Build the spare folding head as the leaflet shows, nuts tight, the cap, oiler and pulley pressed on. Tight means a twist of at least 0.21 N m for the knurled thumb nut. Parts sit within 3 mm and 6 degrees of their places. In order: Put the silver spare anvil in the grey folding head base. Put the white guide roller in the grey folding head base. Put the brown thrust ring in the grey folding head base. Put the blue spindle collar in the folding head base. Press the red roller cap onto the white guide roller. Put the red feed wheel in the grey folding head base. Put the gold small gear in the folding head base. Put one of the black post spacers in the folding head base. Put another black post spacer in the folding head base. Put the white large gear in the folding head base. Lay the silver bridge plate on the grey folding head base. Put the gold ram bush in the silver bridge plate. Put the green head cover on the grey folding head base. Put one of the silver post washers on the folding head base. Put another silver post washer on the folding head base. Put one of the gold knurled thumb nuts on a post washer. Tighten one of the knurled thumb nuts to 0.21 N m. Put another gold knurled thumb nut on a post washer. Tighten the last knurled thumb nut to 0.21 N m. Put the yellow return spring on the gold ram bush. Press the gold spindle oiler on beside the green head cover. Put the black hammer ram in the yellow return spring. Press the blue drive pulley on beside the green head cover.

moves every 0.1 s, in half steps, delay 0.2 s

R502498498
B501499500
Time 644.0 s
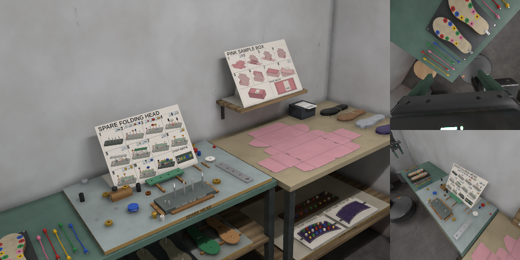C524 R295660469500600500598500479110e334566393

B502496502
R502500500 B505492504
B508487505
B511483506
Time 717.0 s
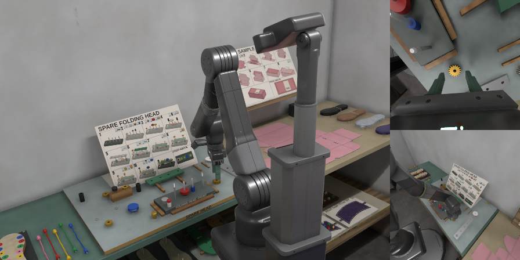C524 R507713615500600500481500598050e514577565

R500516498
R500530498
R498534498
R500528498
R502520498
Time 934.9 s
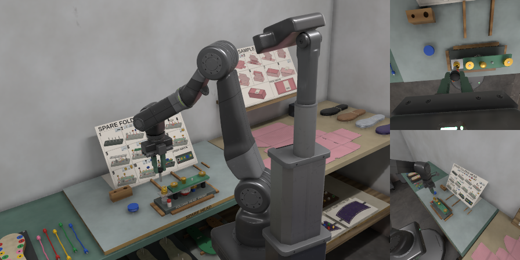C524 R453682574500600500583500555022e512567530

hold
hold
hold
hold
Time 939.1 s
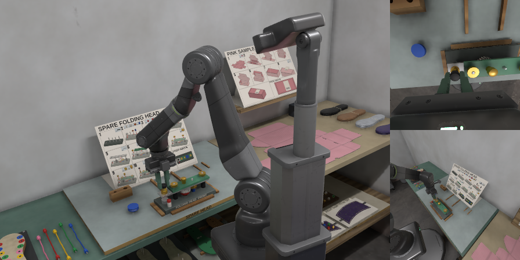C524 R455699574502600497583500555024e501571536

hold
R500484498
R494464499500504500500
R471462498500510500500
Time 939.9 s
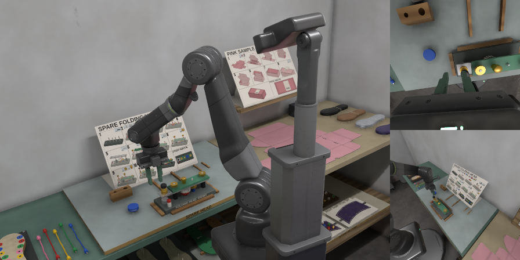C524 R444693573501600498588500547031e500571534

R428554491502526502500
R443554493502524502500
R463546495502518502500
R479534497500510502500
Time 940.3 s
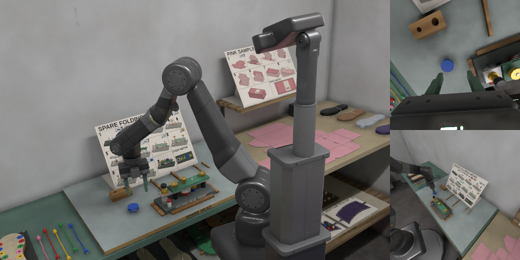C524 R427704571501600499596499527058e484579536

R492520497500506502500
R498510498
hold
hold
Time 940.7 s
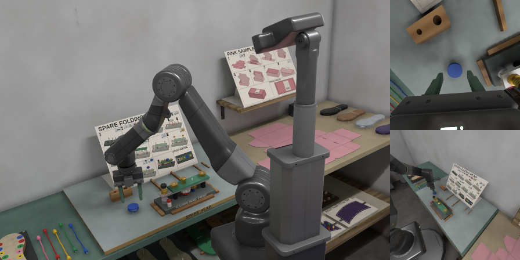C524 R422710570500600500598500519058e476584537

hold
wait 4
R502516500
R502534498
R500540498
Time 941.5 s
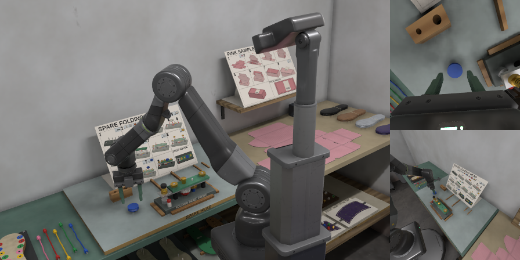C524 R422711570500600500598500520058e476584537

R502534500
R502522500
R502512500
R502504500
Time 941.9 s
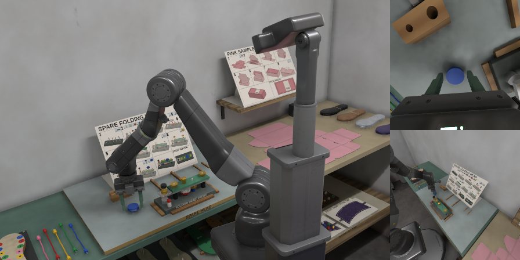C524 R422719570500600500598500520058e471588538

hold
R504498500500500500460
R502498500500500500460
R502498500500500500460
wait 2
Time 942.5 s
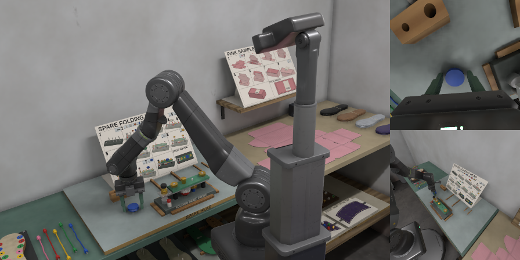C524 R422720570500600500598500520058e470589539

R502498498500500500460
R502498498500500500490
R502498500500500502490
R502498500500500502490
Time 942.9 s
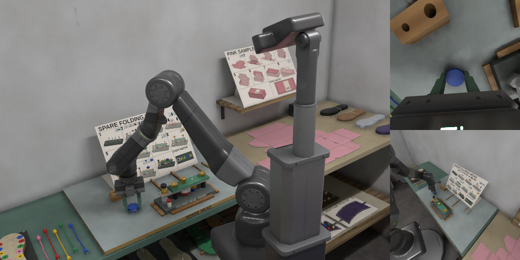C524 R422720570500600500598500520042e470589539

hold
hold
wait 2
R513474506500502500500
R528448515500504500500
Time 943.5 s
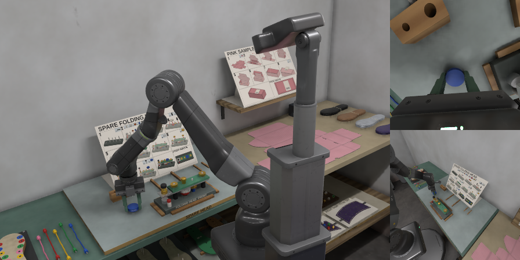C524 R422720570500600500598500520042e471589539

R550438528500508500500
R569438538500512500500
R580440540500512500500
R586446542500512498500
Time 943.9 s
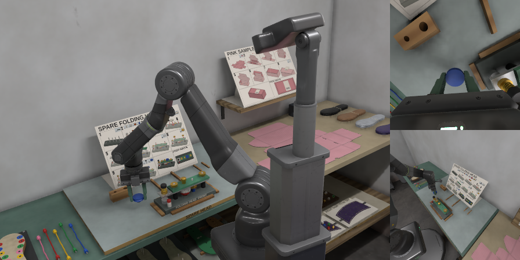C524 R430710575500600500599500515042e479583539

R588452541500514498500
R592456539500514500500
R595460534502514500500
R599466532502514498500
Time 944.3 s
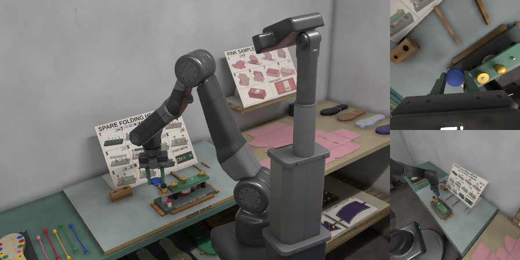C524 R449698584500600499600500505042e495574540

R600476526500514498500
R599488520500512500500
R584506512500510500500
R561520504500508498500
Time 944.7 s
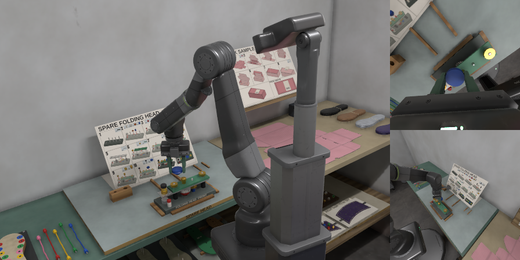C524 R470692591499600500600501494042e509569539

R532522502
R514516498
R504508500502502500500
hold
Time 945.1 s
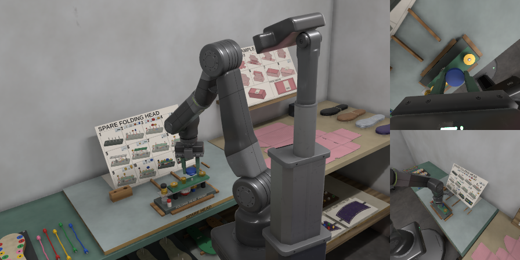C524 R482696592500600500599500490042e514568540

R500500498500500500500
hold
hold
R502500500
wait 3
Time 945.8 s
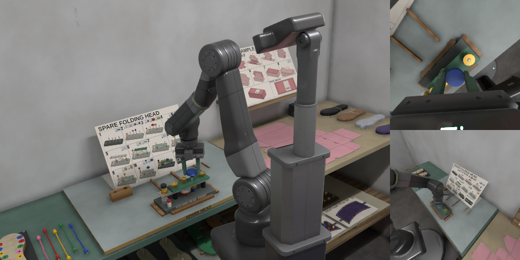C524 R482697592500600500599500489042e513568541

R502510500
R502522500
R502524500
R500520500
R502516500
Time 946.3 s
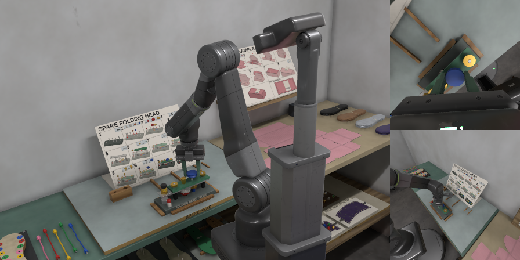C524 R482699592500600500599500489042e512569542

R502516500
R502520500
R502526500
R502528500
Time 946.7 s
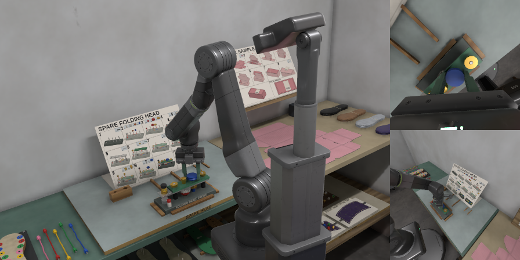C524 R482702592500600500599500489042e510570544

R502530500
hold
hold
hold
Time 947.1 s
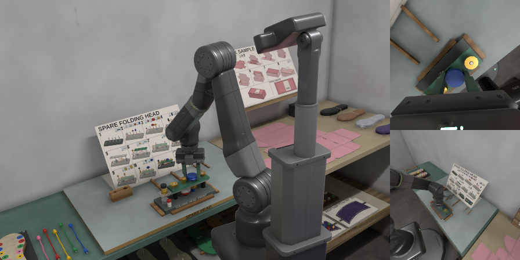C524 R482703593500600501599500489043e509570545

R502516500
R502510500
R502504498
R502498498
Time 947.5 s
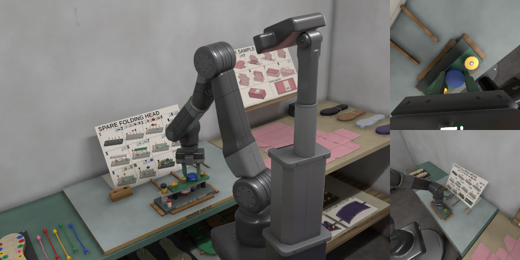C524 R482703593500600501599500489042e509570544

R502496498
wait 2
R502496498498500500510
R502496498498500500509
hold
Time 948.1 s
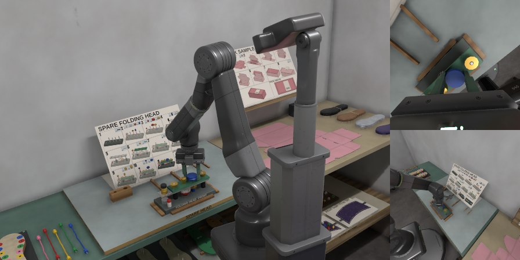C524 R482703593500600501599500489042e510570544

hold
hold
hold
R502488500
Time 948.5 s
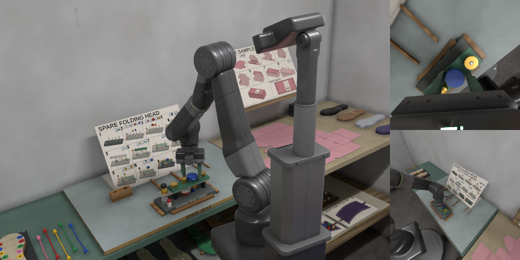C524 R482702592500600500599500489052e510570544

R502468500
R509446495
R525432487
R536428481500500500510
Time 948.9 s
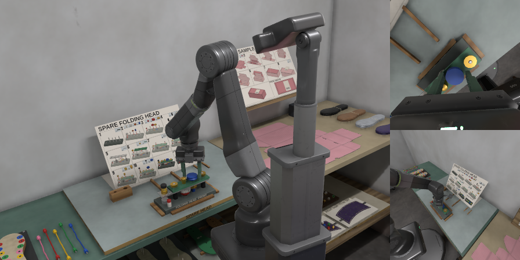C524 R482699592500600500599500489051e512569542

R542430479
R538442479
R528456484
R517470490
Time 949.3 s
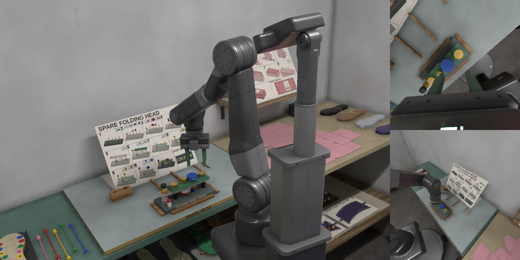C524 R489684589499600500599501489051e526564530

R509482495
R506492497
hold
hold
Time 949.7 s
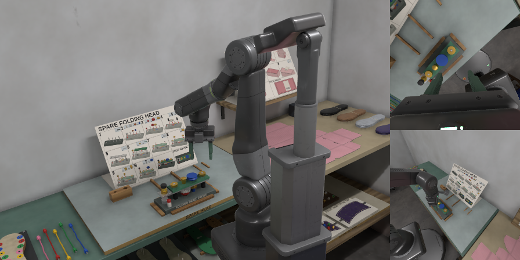C524 R493676587500600500599500489061e533563523

R500500500
hold
hold
hold
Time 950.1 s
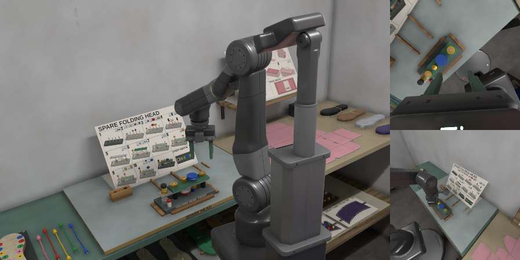C524 R493676586500600500599500489061e533563523

hold
hold
hold
hold
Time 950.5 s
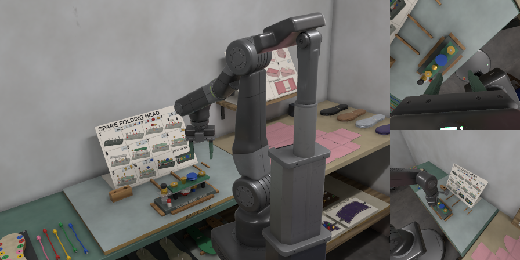C524 R493676586500600500599500489061e533563523

done
